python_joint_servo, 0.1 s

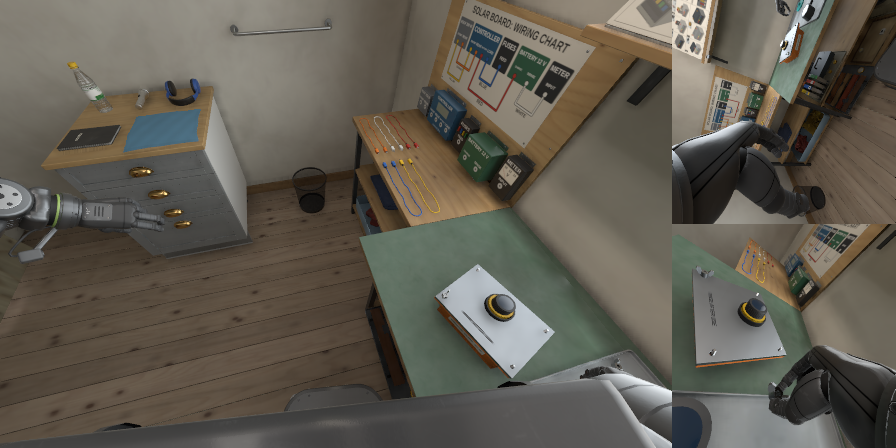R joints -60 8 57 122 62 -50 -20, 118 -504 949, 0 -1 -100, 91 -41 0, 3, tips 13 28 104, 13 50 105, 6 37 55, -8 35 49, -18 34 45. L joints 32 78 -35 92 116 -60 -96, 495 402 1091, 42 3 -90, -9 100 0, 56, tips 13 -5 105, 20 -74 106, 5 -74 106, -8 -34 55, -18 -33 50. Torso joints 873. Base. Head -5 52. Camera 125 -5 1536, 61 -5 -79, -9 -100 0
right.servo_j([-1.051, 0.134, 0.999, 2.134, 1.083, -0.866, -0.355])
right.gripper.move(0.003)
right.move_thumb(0.013, 0.028, 0.104)
right.move_index(0.013, 0.050, 0.105)
right.move_middle(0.006, 0.037, 0.055)
right.move_ring(-0.008, 0.035, 0.049)
right.move_little(-0.018, 0.034, 0.045)
left.servo_j([0.550, 1.362, -0.618, 1.598, 2.024, -1.039, -1.679])
left.gripper.move(0.056)
left.move_thumb(0.013, -0.005, 0.105)
left.move_index(0.020, -0.074, 0.106)
left.move_middle(0.005, -0.074, 0.106)
left.move_ring(-0.008, -0.034, 0.055)
left.move_little(-0.018, -0.033, 0.050)
torso.move(0.873)
base.move(0.000, 0.000, 0.000)
head.move(-0.088, 0.911)

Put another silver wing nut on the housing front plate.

right.servo_j([-0.903, 0.233, 1.003, 2.172, 0.879, -1.012, -0.067])
right.gripper.move(0.000)
right.move_thumb(0.014, 0.038, 0.101)
right.move_index(0.015, 0.039, 0.102)
right.move_middle(0.006, 0.038, 0.054)
right.move_ring(-0.008, 0.036, 0.048)
right.move_little(-0.018, 0.035, 0.043)
left.servo_j([0.552, 1.360, -0.618, 1.597, 2.022, -1.041, -1.678])
